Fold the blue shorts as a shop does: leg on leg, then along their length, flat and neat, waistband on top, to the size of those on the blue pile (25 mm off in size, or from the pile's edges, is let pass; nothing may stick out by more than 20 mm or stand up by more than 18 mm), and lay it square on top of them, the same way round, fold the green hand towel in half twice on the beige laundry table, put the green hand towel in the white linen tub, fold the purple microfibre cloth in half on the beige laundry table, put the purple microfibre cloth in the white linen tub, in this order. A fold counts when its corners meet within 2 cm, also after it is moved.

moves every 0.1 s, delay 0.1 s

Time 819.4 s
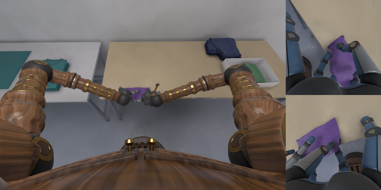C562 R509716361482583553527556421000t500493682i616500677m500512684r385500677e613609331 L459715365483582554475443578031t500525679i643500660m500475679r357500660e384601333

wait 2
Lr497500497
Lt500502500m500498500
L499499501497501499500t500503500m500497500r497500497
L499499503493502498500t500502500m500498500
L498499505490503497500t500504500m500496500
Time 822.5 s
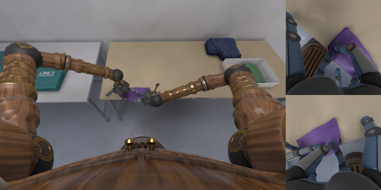C562 R509716361482583553527556421000t500493682i616500677m500512684r385500677e613609331 L460718366500600502499498600015t500517678i641500662m500482678r357500661e382583338

Lt500494497i494500504m500508495r507500506
Lt500499500i494500504m500501499r506500504
Lt500502501i498500501m500498501r504500503
L500499499t500503502i503500498m500497502
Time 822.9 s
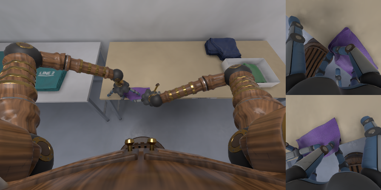C562 R509716361482583553527556421000t500493682i616500677m500512684r385500677e613609331 L460718366500600502499498600002t500510675i628500672m500489674r367500668e382583338

Lt500503502i507500495m500496503
Li509500493m500496502r496500497
L500499499t500502501i509500493m500497502r494500495
Li510500493r493500495
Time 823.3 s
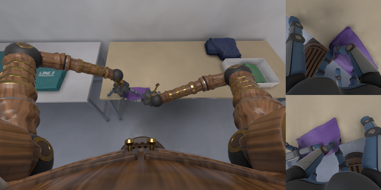C562 R509716361482583553527556421000t500493682i616500677m500512684r385500677e613609331 L460718366500600502499498600009t500513677i630500670m500485677r367500668e382583338

Li510500492r493500494
Li509500493m500499501r492500494
Li507500494
Li507500494r494500495
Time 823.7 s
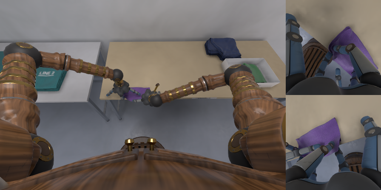C562 R509716361482583553527556421000t500493682i616500677m500512684r385500677e613609331 L460718366500600502499498600012t500515678i637500666m500483678r363500665e382583338

Li506500495r495500496
Li506500495
Lr496500497
hold
